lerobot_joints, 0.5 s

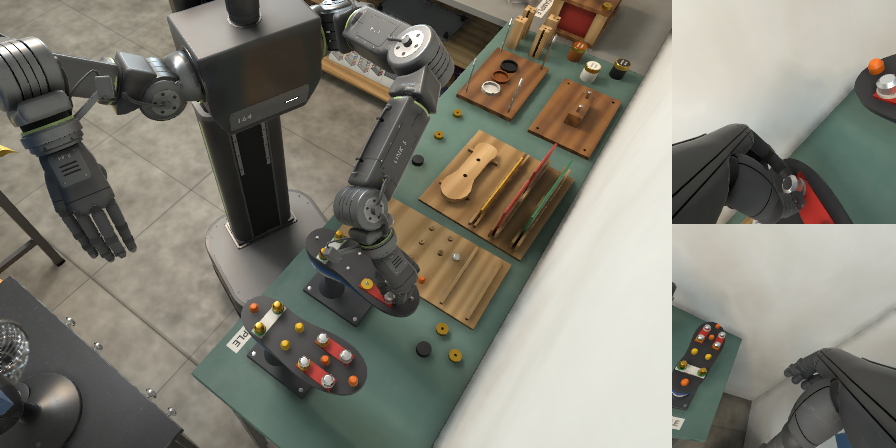R joints 6 122 25 100 -64 76 -158, 433 -368 476, 0 0 -100, 100 0 0, 81, tips 13 -10 103, 18 89 104, 3 90 105, -11 90 102, -24 88 86. L joints 112 2 -121 74 82 -66 91, 621 -15 198, -1 1 -100, -96 -28 1, 6, tips 14 -25 104, 13 -51 105, 5 -37 59, -9 -34 53, -18 -33 47. Torso joints 661. Base. Camera 891 -315 1015, -47 30 -83, 52 85 2
{"right_j1.pos": 5.8, "right_j2.pos": 122.5, "right_j3.pos": 24.6, "right_j4.pos": 100.1, "right_j5.pos": -64.1, "right_j6.pos": 75.5, "right_j7.pos": -157.7, "right_grip.pos": 100, "right_thumb_x.pos": 12.5, "right_thumb_y.pos": -10.4, "right_thumb_z.pos": 103.3, "right_index_x.pos": 17.8, "right_index_y.pos": 89.0, "right_index_z.pos": 104.3, "right_middle_x.pos": 3.3, "right_middle_y.pos": 89.6, "right_middle_z.pos": 105.3, "right_ring_x.pos": -10.6, "right_ring_y.pos": 89.9, "right_ring_z.pos": 102.2, "right_little_x.pos": -23.7, "right_little_y.pos": 87.8, "right_little_z.pos": 85.8, "left_j1.pos": 112.1, "left_j2.pos": 2.3, "left_j3.pos": -121.2, "left_j4.pos": 73.8, "left_j5.pos": 81.9, "left_j6.pos": -65.9, "left_j7.pos": 91.3, "left_grip.pos": 8, "left_thumb_x.pos": 13.6, "left_thumb_y.pos": -24.9, "left_thumb_z.pos": 104.1, "left_index_x.pos": 13.2, "left_index_y.pos": -50.8, "left_index_z.pos": 105.1, "left_middle_x.pos": 5.0, "left_middle_y.pos": -36.9, "left_middle_z.pos": 58.6, "left_ring_x.pos": -8.7, "left_ring_y.pos": -34.2, "left_ring_z.pos": 52.5, "left_little_x.pos": -17.5, "left_little_y.pos": -33.0, "left_little_z.pos": 47.4, "t1.pos": 660.7, "forward.pos": 0.0, "left.pos": 0.0, "turn_left.pos": 0.0}

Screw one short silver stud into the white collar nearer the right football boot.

{"right_j1.pos": 6.1, "right_j2.pos": 122.3, "right_j3.pos": 24.4, "right_j4.pos": 100.1, "right_j5.pos": -64.2, "right_j6.pos": 75.7, "right_j7.pos": -157.8, "right_grip.pos": 100, "right_thumb_x.pos": 12.5, "right_thumb_y.pos": -10.3, "right_thumb_z.pos": 103.3, "right_index_x.pos": 17.8, "right_index_y.pos": 89.0, "right_index_z.pos": 104.3, "right_middle_x.pos": 3.3, "right_middle_y.pos": 89.6, "right_middle_z.pos": 105.3, "right_ring_x.pos": -10.6, "right_ring_y.pos": 89.9, "right_ring_z.pos": 102.2, "right_little_x.pos": -23.7, "right_little_y.pos": 87.8, "right_little_z.pos": 85.8, "left_j1.pos": 98.3, "left_j2.pos": 18.1, "left_j3.pos": -100.8, "left_j4.pos": 71.0, "left_j5.pos": 102.1, "left_j6.pos": -48.2, "left_j7.pos": -3.1, "left_grip.pos": 0, "left_thumb_x.pos": 13.2, "left_thumb_y.pos": -37.4, "left_thumb_z.pos": 100.5, "left_index_x.pos": 15.4, "left_index_y.pos": -37.1, "left_index_z.pos": 99.8, "left_middle_x.pos": 5.0, "left_middle_y.pos": -36.9, "left_middle_z.pos": 54.8, "left_ring_x.pos": -8.6, "left_ring_y.pos": -34.7, "left_ring_z.pos": 48.7, "left_little_x.pos": -17.5, "left_little_y.pos": -33.5, "left_little_z.pos": 44.8, "t1.pos": 660.6, "forward.pos": 0.1, "left.pos": 0.0, "turn_left.pos": 0.0}
